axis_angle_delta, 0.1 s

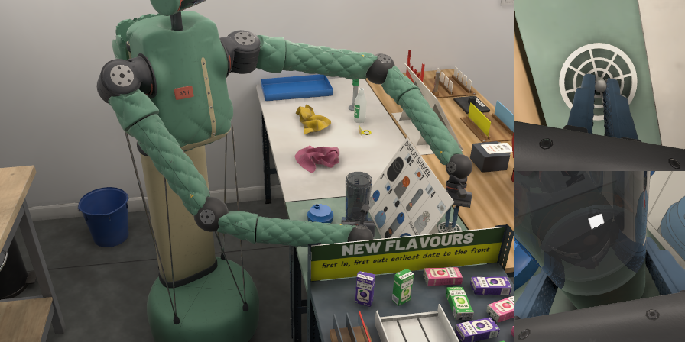R 625 375 831, -74 58 -34, 62 78 -1, 79. L 827 636 828, 22 -27 -94, -77 -63 0, 11. Base. Camera 1849 -757 2074, -73 43 -53, 53 85 -4

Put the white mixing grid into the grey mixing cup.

right position: 0.0 0.0 0.0; rotation: 0.43 -0.88 -0.19 0.1; gripper: 7.3
left position: 0.0 0.1 3.5; rotation: 0.41 0.20 0.89 1.7; gripper: 0.8
base: 0.0 0.0 0.0
